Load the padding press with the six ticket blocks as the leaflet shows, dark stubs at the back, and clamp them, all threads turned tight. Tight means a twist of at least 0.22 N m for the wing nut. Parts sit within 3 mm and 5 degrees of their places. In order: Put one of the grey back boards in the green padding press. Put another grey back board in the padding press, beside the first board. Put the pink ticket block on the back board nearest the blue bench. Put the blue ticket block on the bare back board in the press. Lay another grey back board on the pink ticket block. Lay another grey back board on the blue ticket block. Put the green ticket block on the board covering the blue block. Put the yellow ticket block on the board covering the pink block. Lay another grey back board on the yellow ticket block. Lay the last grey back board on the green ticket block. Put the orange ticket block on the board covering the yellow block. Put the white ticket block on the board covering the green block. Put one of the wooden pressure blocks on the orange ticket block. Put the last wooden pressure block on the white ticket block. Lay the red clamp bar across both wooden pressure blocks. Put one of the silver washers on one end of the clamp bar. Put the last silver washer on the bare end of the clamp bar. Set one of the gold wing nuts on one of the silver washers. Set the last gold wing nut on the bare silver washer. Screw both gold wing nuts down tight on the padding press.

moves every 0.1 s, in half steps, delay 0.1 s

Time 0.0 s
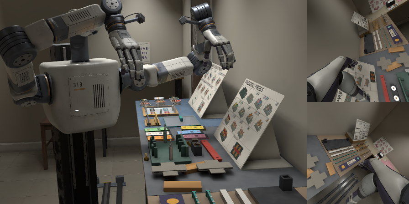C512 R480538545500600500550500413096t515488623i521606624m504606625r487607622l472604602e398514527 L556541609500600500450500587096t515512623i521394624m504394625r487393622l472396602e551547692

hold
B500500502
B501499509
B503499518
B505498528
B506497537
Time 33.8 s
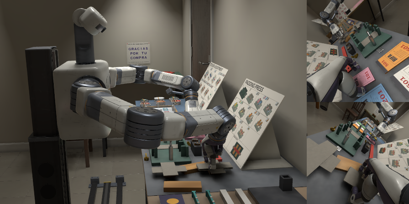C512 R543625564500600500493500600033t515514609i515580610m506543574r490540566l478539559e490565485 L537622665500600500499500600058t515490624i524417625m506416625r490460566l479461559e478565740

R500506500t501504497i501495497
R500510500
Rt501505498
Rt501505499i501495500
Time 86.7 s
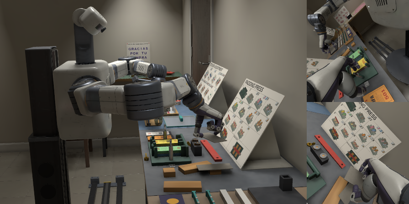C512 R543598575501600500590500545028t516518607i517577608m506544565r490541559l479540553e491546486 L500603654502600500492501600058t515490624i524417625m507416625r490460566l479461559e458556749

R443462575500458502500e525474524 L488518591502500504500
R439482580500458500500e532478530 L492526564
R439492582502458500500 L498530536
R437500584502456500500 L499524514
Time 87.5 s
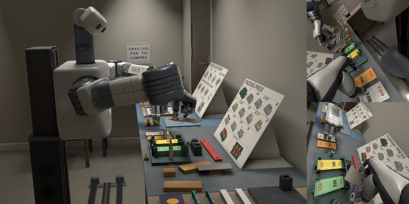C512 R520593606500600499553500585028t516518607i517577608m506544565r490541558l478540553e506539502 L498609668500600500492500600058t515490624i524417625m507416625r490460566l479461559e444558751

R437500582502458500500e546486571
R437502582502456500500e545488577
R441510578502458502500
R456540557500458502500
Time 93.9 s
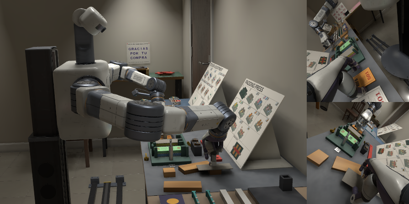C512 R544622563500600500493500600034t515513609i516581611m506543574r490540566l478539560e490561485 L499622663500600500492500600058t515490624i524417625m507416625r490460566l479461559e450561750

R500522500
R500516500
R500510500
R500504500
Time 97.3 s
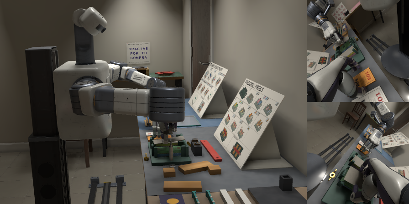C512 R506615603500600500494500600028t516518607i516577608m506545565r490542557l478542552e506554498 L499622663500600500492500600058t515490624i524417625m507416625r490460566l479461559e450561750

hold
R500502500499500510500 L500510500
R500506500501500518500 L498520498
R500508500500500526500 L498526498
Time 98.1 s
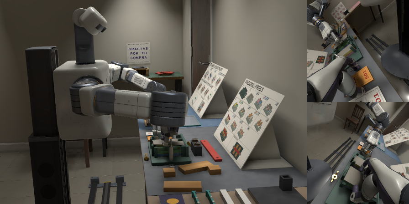C512 R505617603483599500494499600028t516518607i516577608m506545565r490542557l478542552e507557499 L498627663500600500492500600058t515490624i524417625m507416625r490460566l479461559e451561750

R502518500500500498500
R502518500500500494500
R500516500501500492500
R500512500501500492500
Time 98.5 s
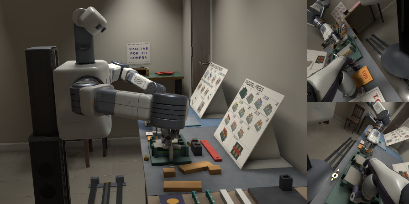C512 R506620603485599500494499600028t516518607i516577608m506545565r490542557l478542552e507559499 L498627662500600500492500600058t515490624i524417625m507416625r490460566l479461559e451561750

R500510500500500494500
R500508500
R500506500500500498500 Lm499500500
hold
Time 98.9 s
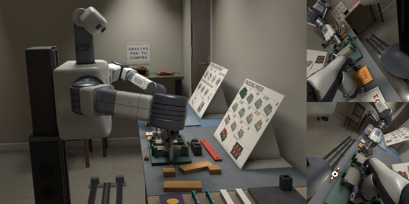C512 R506622603488599500494499600028t516518607i516577608m506545565r490542557l478542552e507559499 L498627662500600500492500600058t515490624i524417625m507416625r490460566l479461559e451561750

hold
hold
Rt500503499i500497499 Lt500495500i500505500m501505500
Rt500501500i500499500
Rt500498501i500502501 Lt500495500i500505500m500505500
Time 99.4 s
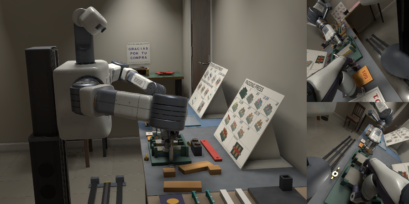C512 R506622603488599500494499600028t516518607i516577608m506545565r490542557l478542552e507559499 L498627662500600500492500600052t515487624i524420625m506420625r490460566l479461559e451561750

Rt499496502i499504503 Lt500496500i500505500m500505500
Rt499496502i499504503 Lt500496500i500505500m500505500
Rt499497502m500499504r500499502l500499502 Lt500501500i499500500m500505500
Rt499498501 Lt501496500i499501500m500501500
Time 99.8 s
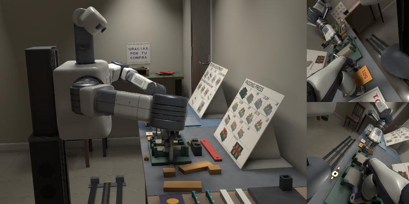C512 R506622603488599500494499600034t516514609i515581611m506544565r490542558l478541553e507559499 L498627662500600500492500600047t515486625i524423626m506424626r490460566l479461559e451561750

Rt499498501 Lt501489499i499504499m500503499r500500498l500499498
Rr500500502l500500501 Lt501482498i500508499m500505498r500500497l501500497
Lt501483497m500507498l501500497
R500492498r500500501 L500496500t501483497i499509499m500509498r500500497l501499497
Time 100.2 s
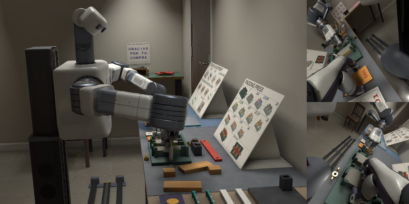C512 R506622603488599500494499600034t516513610i515581611m506544568r490541560l478541554e507559499 L498627663500600500492500600045t515484625i524424625m507423625r491460563l479461557e451561750

R500480498 L500490500i499510499r500500497l501500498
R500458500500498498500 L500478500l500500498
R500436500500494498500e496468496 L500462500r500500497l500500498
R507426488500490498500t498499499e489464487 L500440496
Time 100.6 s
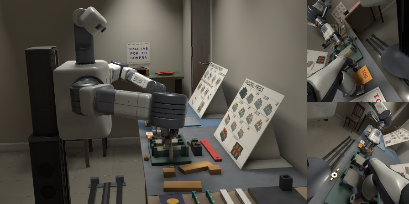C512 R506616603489599500493499600035t515512610i515581611m506544568r490541561l478541555e506556499 L498624662500600500492500600045t515484624i524424626m507424625r491460560l479460554e451561750

R518428469500486496500t500500499m500500502r500500502l500500502e477472479 L503418488r499499497l500499498
R536448444502484494500t500501499m500500504r500499503e462488464 L506404472500502498500
R549474421502482494500t501501500m500500504r500499504 L507402450
R560492408500482496500i500499499m500500503r500500502l500500502 L511416427i499509498m499508498r500499499l500499499
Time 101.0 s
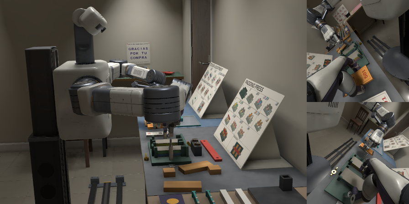C512 R511605594493600500483499599034t515513609i515581611m506543572r490540563l478541556e500553492 L499607658501600500493500600045t515484624i524424626m507424625r490459557l479459552e454557750

R562502402500482496500m500500502r500500502l501498503 L514440405500500500500
R560510406500482494500r500500502 L517470391e625470450
R558524411500484494500m500500501l501500501 L517496387r500499499l500499499e628472434
R547544427498484494500l500500501 L515520393e617480431
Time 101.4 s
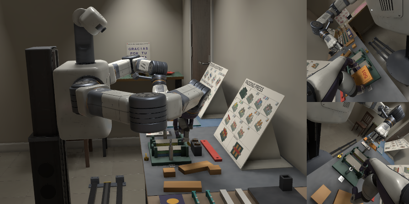C512 R523607577496600501472498596033t515513609i515580610m506543574r490540566l479539559e492557485 L502600639501600501493499600045t515484624i524424625m506424625r490458557l478458551e476551741

R531564448498484494500 L512542409498500498500
R516570471498486496500 L508552434
R507558488500490496500 L504550466
R502536498e504504502 L503536488500500498500
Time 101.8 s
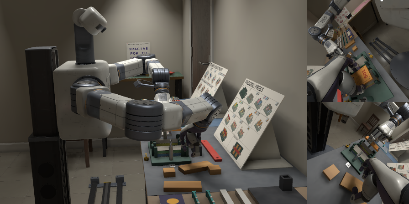C512 R527618569499600500463500593034t515513610i515580610m506543574r490540566l478539560e490561485 L504608625501600500493500600045t515484624i524424625m506424625r490458556l478458551e491552731

R500518500e502498502 L500522500
R500508500 L500510500
hold
hold
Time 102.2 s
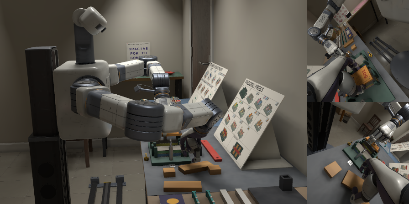C512 R527621569500600500463500593034t515513610i515580610m506543574r490540566l478539560e491561485 L504611625502600501493499600045t515484624i524424625m506424625r490458556l478458551e491554730

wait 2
Rt500500501i500502502m500500501
Rt501496507i501507509m499501512
Rt502488513i502516514m498514535
Rt501480512i506521511m499537546
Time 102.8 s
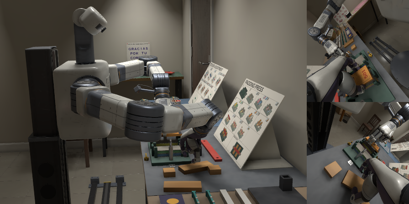C512 R527621569500600500463500593038t516511614i516585616m506543581r490540566l478539560e491561485 L504611625502600501493500600045t515484624i524424625m506424625r490458556l478458551e491554730

Rt498480506i506514506m501558537
Rt501486502i506505502m502549517
Rt499494500i504503500m502529503
Rt499498500i502502499m500511499
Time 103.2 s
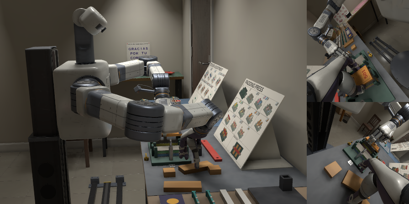C512 R527621569500600500463500593096t516489623i522603625m506600626r490540566l478539560e491561485 L504611625502600501493500600045t515484624i524424625m506424625r490458556l478458551e491554730

hold
Rt499503501i500497501m500497500
Rt500511501i500490500m500488500 L498502500498502504500
Rt500511501m500488500 L498506502497504510500
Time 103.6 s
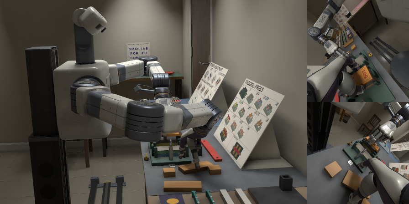C512 R527621569500600500463500593096t515490624i524601626m506604625r490540566l478539560e491561485 L504611625502600501493500600045t515484624i524424625m506424625r490458556l478458551e491554730

Rt500512500i500492499m500488500 L498510502497504510500
Rt500511500i500491499m500488500 L500514500500502506500
Rt500501500i500499500m500499500 L502516500
Rt500507500i500496500m500497500r500500499l501500499 L502518500500500498500
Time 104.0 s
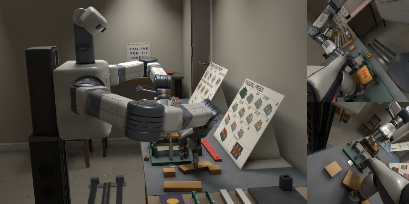C512 R527621569500600500463500593068t515505624i523588625m506588625r490540566l478539560e491561485 L503613625497600499495500600045t515484624i524424625m506424625r490458556l478458551e491556730

Rt500504500i500496500m500496500r499500500l501500500 L502516500500500496500
Rt500504500i500496500m500495500 L500516500500500494500
Ri500499500m500499500 L498512500500500494500
Rt500508500i500497500m500497500r500500499l500500499 L498510500500500494500
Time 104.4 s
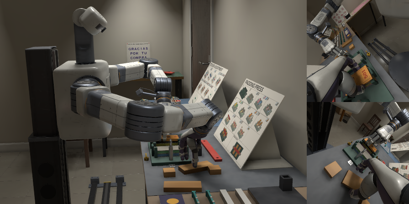C512 R527621569500600500463500593061t515508625i523585625m506585625r490540566l479539560e491561485 L504616625499600500495500600045t515484624i524424625m506424625r490458556l478458551e491557730

Rt500501500i500499500m500499500r501500500l500500499 L498506500
Rt500507500i500496500m500495500r500500499 L500506500500500496500
Rt500498500i501500500m501500500r500500501l500500501
Rm500501500
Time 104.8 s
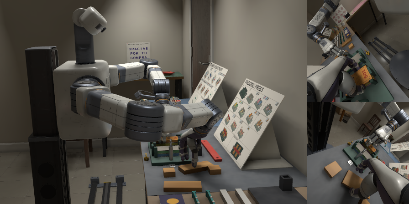C512 R527621569500600500463500593054t515513625i523582625m506582625r490540566l479539559e491561485 L504617625502600500495500600045t515484624i524424625m506424625r490458556l478458551e491558730

Ri500501500m500502500 L500500500
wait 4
Lt500491499i500505500m500505499
Lt500499500i500501500m500501500
Lt500502500i500498500m500498500
Lt500504500i500496500m500496500
Lt500505500i500493500m500493500r500501502l500501501
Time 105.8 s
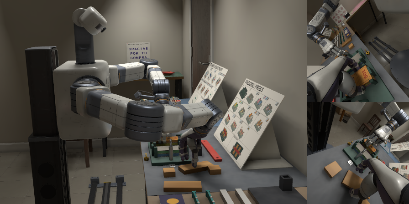C512 R527621569500600500463500593058t515511625i524583625m506584625r490540567l478539560e491561485 L504617625503600500495500600050t515487624i524422625m506422626r490458556l478458551e491558730

Lr500501504l500501502
Lt500502500i500497500l501502505
Lr500501507l501501503
L500494500r500501505l501502505
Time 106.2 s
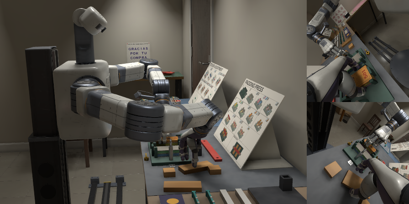C512 R527621569500600500463500593058t515511625i524583625m506584625r490540567l478539560e491561485 L504617625503600500495500600058t515490624i524417625m506416626r490459561l478460555e491558730

L500482500r500501504l500501504
L497470510r500500502l500501504
L494462530r500500502
L490466557e439482546
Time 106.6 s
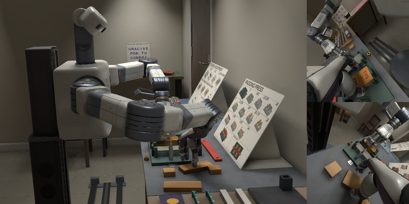C512 R527621569500600500463500593058t515511625i524583625m506584625r490540567l478539560e491561485 L503613627503600500495500600059t515490624i524417625m506416626r490460565l478461559e489556732

L489478585500498502500e408490564
L485492605
L483500613
L483504611
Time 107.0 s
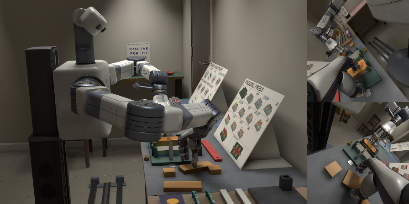C512 R527621569500600500463500593058t515511625i524583625m506584625r490540567l478539560e491561485 L501610645502600499494501600059t515490624i524417625m506416626r490460566l478461560e469556745

L485506611502500502500
L485512611
L485520609502498504500
L485530603
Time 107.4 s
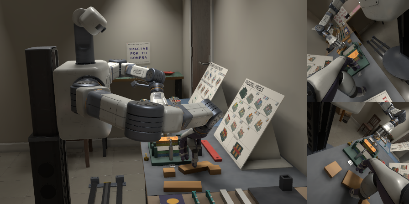C512 R527621569500600500463500593058t515511625i524583625m506584625r490540567l478539560e491561485 L498612666501600500494501600059t515490624i524417625m506416626r490460566l478461560e445559751

L488538587
L492544564
L494542538
L497532518
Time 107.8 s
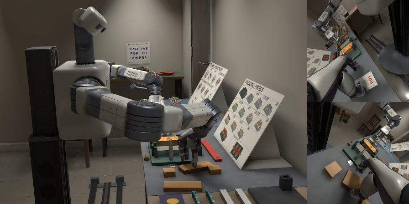C512 R527621569500600500463500593058t515511625i524583625m506584625r490540567l478539560e491561485 L496619679500600500493500600059t515490624i524417625m506416626r490460566l478461560e433560752

L500520506
hold
hold
hold
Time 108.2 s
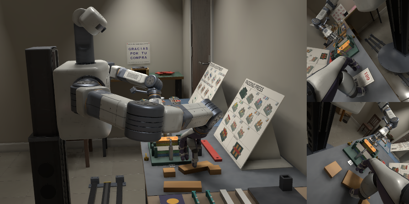C512 R527621569500600500463500593058t515511625i524583625m506584625r490540567l478539560e491561485 L496622680500600500493500600059t515490624i524417625m506416626r490460566l478461560e433560752

L500512500500502500500
L500522500500504500500
L500528500
L500524500
L498518500
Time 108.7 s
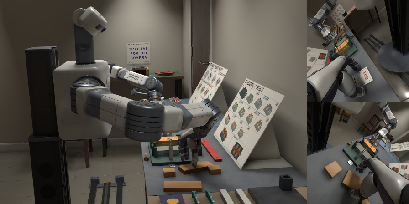C512 R527621569500600500463500593058t515511625i524583625m506584625r490540567l478539560e491561485 L496626680500600500495500600059t515490624i524417625m506416626r490460566l478461560e434560752

L498512500
L500506500
hold
hold
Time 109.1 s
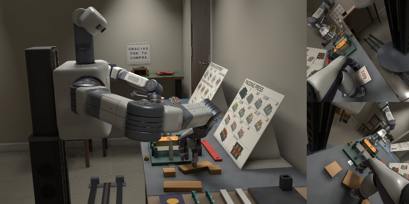C512 R527621569500600500463500593058t515511625i524583625m506584625r490540567l478539560e491561485 L495627680500600500495500600059t515490624i524417625m506417625r490460566l478461560e435560752

Lt500495500i500505500m500505500
hold
Li500505500
Lt500495500i500505500m500505500
Li500505500m500505500
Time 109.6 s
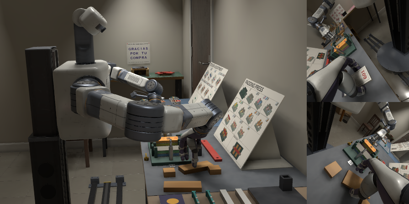C512 R527621569500600500463500593058t515511625i524583625m506584625r490540567l478539560e491561485 L495627680500600500495500600050t515487624i524422626m506422625r490460566l478461560e435560752

Lt500495500i500505500m500505500
Lt501500500i500506500m500501500
Lt500496500i500502500m500501500
Lt501490499i499504499m500504499r500499498l501500498
Lt501483498i499507499m500507498r500500497
L500500502t501483498l501500497
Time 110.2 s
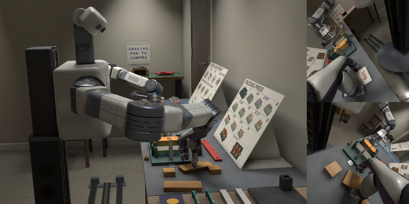C512 R527621569500600500463500593058t515511625i524583625m506584625r490540567l478539560e491561485 L495627680500600500495500600046t515486625i524425626m506425625r490460565l479461559e435560752

L500492500t501482497i499509498m500508498r500500497l501500497
L500480500m500509498r500500497
L500462498r500500497l500500498
L501442488r500500497l500500498
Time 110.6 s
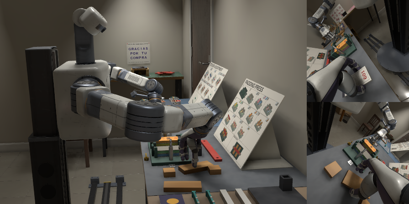C512 R527621569500600500463500593058t515511625i524583625m506584625r490540567l478539560e491561485 L495625680500600500495500600045t515485624i524425625m507425625r491460561l480461555e434560752

L504422472
L507414448r500500497l500499498
L509418426
Re500500498 L510432406e589480492
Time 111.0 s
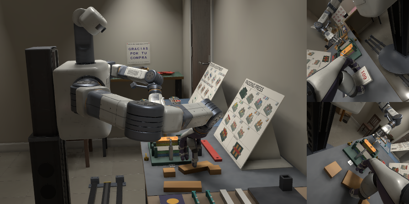C512 R527621569500600500463500593058t515511625i524583625m506584625r490540567l478539560e491561485 L496611674500600500495500600045t515485624i524426625m507425625r491460558l479460553e439559752

L513448393500498498500r499499499l500499499e609474485
L513462387e624468472
L513474385e629468462
L514480383m499508498r500499499l500499499
